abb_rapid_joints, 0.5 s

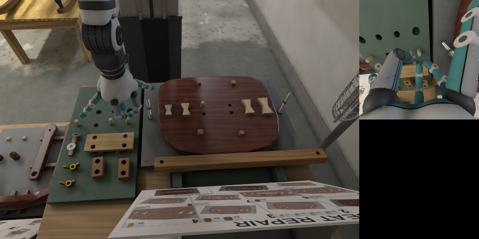R joints 8 48 113 1 19 -37, 516 -64 919, 0 0 -100, 88 47 0, 20, tips 0 -18 147, 111 -36 131, 11 15 147, -10 15 147, -113 -37 129. Torso joints 867. Base. Camera 958 70 1435, -61 4 -79, 6 100 1
MoveAbsJ [8.2,48.3,112.5,0.8,19.4,-36.8], vmax, fine, tool0;
g_MoveTo 20.0;
Set_thumb [0.0,-18.1,146.5];
Set_index [111.2,-36.0,130.8];
Set_middle [10.6,14.7,146.7];
Set_ring [-10.3,14.6,146.8];
Set_little [-112.6,-37.0,129.3];
Set_torso [867.5];
Set_base [0.0,0.0,0.0];

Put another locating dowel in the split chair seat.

MoveAbsJ [8.1,49.9,111.8,0.2,18.3,-36.3], vmax, fine, tool0;
g_MoveTo 20.6;
Set_thumb [0.0,-18.0,146.5];
Set_index [113.3,-36.4,128.5];
Set_middle [11.4,14.7,146.0];
Set_ring [-10.4,14.7,146.8];
Set_little [-112.6,-36.9,129.4];
